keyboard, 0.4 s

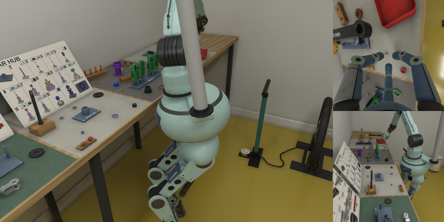R 130 525 1685, -18 85 49, 32 52 -79, 24, tips 0 -21 146, 17 9 146, -17 11 146. Base. Camera 1428, -2 50 87, 100 4 0

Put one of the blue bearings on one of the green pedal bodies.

> d2 f5 s2 k16 q6 l7 z3 middle 1 -1 0
